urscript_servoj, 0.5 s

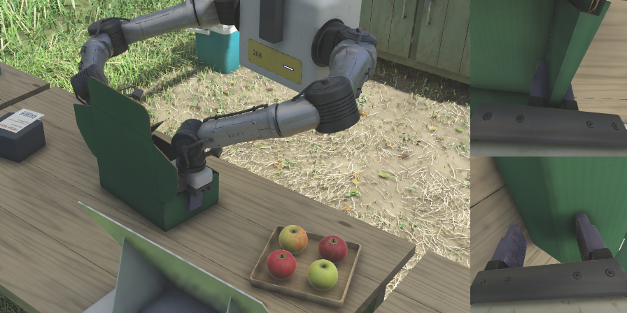R joints 72 37 -75 93 107 -60 44, 559 -72 896, -2 71 -70, -2 70 71, 67. L joints 100 36 -117 96 96 -68 59, 551 192 843, 1 0 -100, -4 100 0, 9. Torso joints 233. Base. Camera 1420 1267 1846, -58 -62 -54, -74 68 1
servoj([1.2586, 0.6510, -1.3129, 1.6193, 1.8688, -1.0471, 0.7702]) # right
rq_move(73) # right
servoj([1.7451, 0.6231, -2.0392, 1.6733, 1.6752, -1.1896, 1.0346]) # left
rq_move(230) # left
set_torso([0.233])
set_base([0.000, 0.000, 0.0000])

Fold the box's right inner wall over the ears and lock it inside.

servoj([1.4442, 0.4785, -1.4878, 1.5848, 1.6604, -1.2496, 1.0415]) # right
rq_move(71) # right
servoj([1.7449, 0.6138, -2.0440, 1.6727, 1.6720, -1.1963, 1.0460]) # left
rq_move(238) # left
